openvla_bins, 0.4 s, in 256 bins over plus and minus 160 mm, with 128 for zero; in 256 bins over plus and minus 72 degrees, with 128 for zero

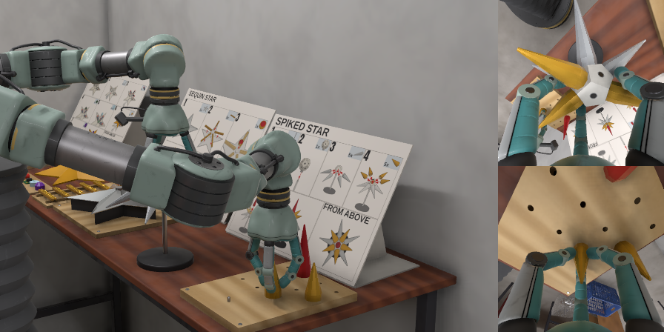R 44 213 1466, 0 97 25, 75 16 -64, 18, tips 0 -17 145, 15 9 145, -15 9 146. L -167 19 1623, 0 97 25, -41 -23 88, 68, tips 0 63 147, 28 -16 147, -27 -16 147. Base. Camera 595, 0 -97 -25

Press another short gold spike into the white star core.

128 112 124 128 128 128 7 128 121 133 136 132 136 121 132 136 128 128 128 128 128 128 84 128 119 128 120 132 126 133 131 126 128 128 128
